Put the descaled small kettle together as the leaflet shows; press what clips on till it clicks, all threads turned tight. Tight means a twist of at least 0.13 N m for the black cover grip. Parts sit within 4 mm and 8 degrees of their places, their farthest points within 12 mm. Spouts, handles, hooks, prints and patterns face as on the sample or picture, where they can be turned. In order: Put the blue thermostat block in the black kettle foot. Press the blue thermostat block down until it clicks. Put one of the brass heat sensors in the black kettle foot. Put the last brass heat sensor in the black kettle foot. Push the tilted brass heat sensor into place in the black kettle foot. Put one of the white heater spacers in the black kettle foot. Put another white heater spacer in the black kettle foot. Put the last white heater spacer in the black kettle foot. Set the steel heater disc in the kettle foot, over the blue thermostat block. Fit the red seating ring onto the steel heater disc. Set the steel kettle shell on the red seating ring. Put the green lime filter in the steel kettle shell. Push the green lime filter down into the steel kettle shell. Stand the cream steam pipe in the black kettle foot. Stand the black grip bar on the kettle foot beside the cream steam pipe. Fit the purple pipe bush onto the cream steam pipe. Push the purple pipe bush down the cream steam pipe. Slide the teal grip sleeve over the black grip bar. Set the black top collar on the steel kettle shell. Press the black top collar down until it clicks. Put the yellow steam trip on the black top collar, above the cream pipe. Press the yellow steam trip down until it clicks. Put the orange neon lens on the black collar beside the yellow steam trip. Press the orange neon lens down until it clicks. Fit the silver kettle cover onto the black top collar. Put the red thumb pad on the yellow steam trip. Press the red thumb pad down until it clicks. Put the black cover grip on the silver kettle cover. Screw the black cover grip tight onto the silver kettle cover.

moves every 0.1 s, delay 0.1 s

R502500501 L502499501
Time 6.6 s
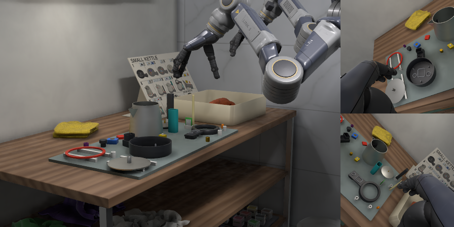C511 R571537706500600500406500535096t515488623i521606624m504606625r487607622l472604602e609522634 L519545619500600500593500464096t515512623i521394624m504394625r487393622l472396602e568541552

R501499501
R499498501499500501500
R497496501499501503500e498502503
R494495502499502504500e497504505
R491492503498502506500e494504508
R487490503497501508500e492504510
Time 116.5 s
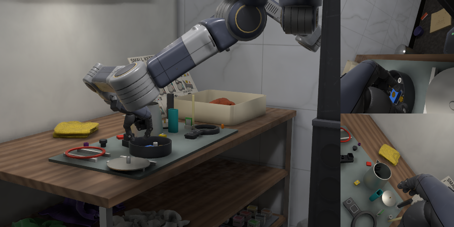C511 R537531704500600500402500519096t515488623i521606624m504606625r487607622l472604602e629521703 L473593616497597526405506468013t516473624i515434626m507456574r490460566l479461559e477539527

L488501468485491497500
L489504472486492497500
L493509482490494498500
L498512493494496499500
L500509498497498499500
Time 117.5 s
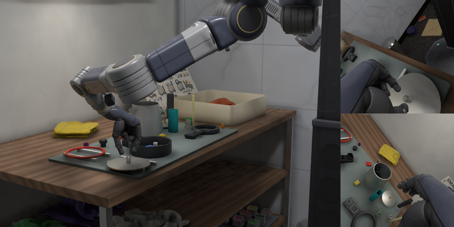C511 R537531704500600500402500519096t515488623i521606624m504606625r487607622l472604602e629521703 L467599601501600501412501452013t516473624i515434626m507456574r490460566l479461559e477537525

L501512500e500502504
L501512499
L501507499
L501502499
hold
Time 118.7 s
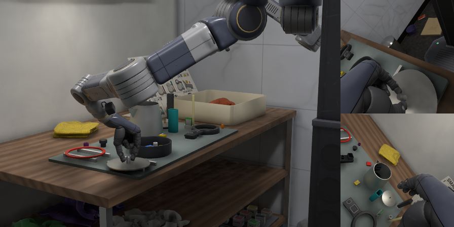C511 R537531704500600500402500519096t515488623i521606624m504606625r487607622l472604602e629521703 L467604601501600501412501452004t515467624i516441626m507456574r490460566l479461559e478538526

Lt500498500i500504499
Lt501494498i501508497m500500499r500500499l500499499
Lt501490496i502513496m500500497r500500497l501500497
Lt501488496l501500497
L501498500i502513496m500500497r500500497l501499497
L501492500t501487496i502512496m500500497r500500497l501500497
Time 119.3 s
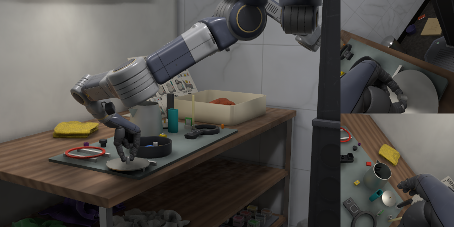C511 R537531704500600500402500519096t515488623i521606624m504606625r487607622l472604602e629521703 L467604601501600501412501452002t515467624i516444626m507456571r490460563l479461556e478538526

L501484502500499500500m500500497r500500497l500500498
L505476512500496500500m500500497r500500497l500500498
L510472524500492499500e493492507
L515481537501489499500m500500497r500499497l500499498e493496514
L518493545501486500500e495502521
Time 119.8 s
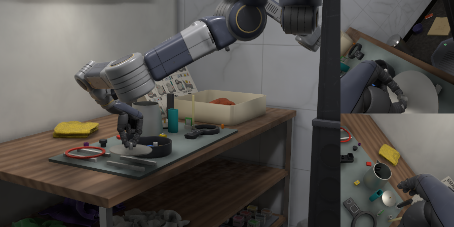C511 R537531704500600500402500519096t515488623i521606624m504606625r487607622l472604602e629521703 L471593612501600501418502443002t515466624i516444626m507456567r490460559l479460553e475535529

L519498548500485500500m500500497e496504524
L519499548500485500500e496503526
L518499546501485500500t502487496m500499498r499499499l500499499e496502527
L517499542501486501500
L512502530501490501500
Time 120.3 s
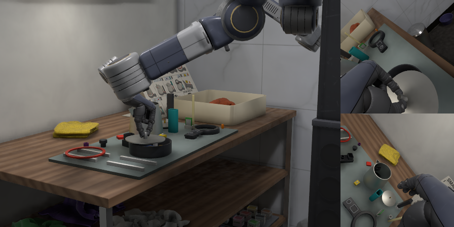C511 R537532705500600500402500519096t515488623i521606624m504606625r487607622l472604602e629521703 L481593637501600501437501423002t515466624i516444626m507455563r490459557l478459551e473536543

L507505516501494500500m500500499r500498499
L502505505
hold
hold
hold
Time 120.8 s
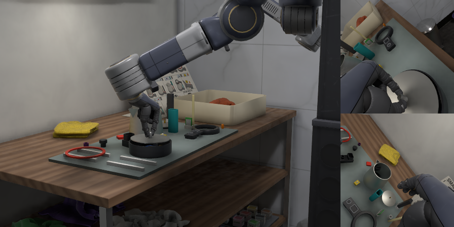C511 R537531705500600500402500519096t515488623i521606624m504606625r487607622l472604602e629521703 L482595642501600502441502419002t515466624i516444626m507455563r490457556l478459551e473538546

hold
hold
L500501499502500499500
L500504499503500498500
L500507499
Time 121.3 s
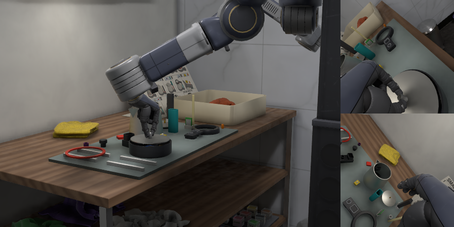C511 R537531705500600500402500519096t515488623i521606624m504606625r487607622l472604602e629521703 L482596642502600504441504420002t515466624i516444626m507455563r490457556l478459551e474539545

L501509499
L501509499
L500508499
hold
L501501499
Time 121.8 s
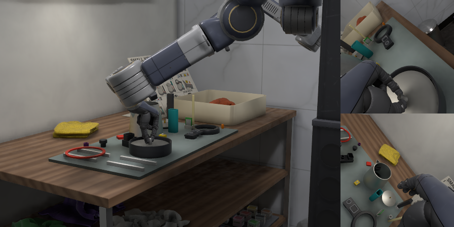C511 R537531705500600500402500519096t515488623i521606624m504606625r487607622l472604602e629521703 L482601642503600504441505420002t515466624i516444626m507455563r490457556l478459551e476542545

hold
hold
Lt501490497i501509497
Lt500497499i500503499
Lt500501500i500499500
Lt500502500i500498500
